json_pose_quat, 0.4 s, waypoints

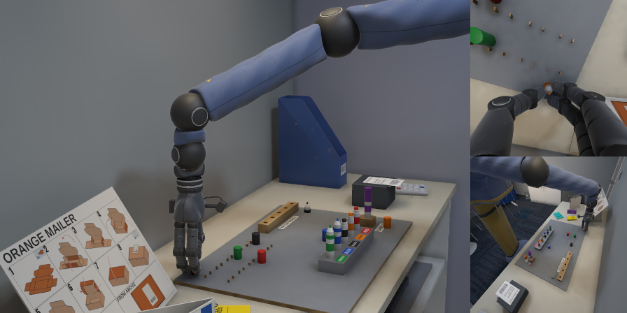R 941 -137 35, 0 6 -100, 3 100 6, 6, tips 0 -17 176, 15 14 178, -15 8 177. Base. Camera 586 1161 603, 18 -96 -23, -98 -18 -3
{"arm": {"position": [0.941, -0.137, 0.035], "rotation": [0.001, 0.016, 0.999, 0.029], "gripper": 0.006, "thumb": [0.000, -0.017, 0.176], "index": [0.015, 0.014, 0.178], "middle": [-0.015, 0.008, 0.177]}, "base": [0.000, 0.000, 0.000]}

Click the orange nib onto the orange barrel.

{"arm": {"position": [0.941, -0.137, 0.039], "gripper": 0.000, "thumb": [0.000, -0.015, 0.175], "index": [0.015, 0.010, 0.177], "middle": [-0.015, 0.008, 0.178]}, "base": [0.000, 0.001, 0.000]}
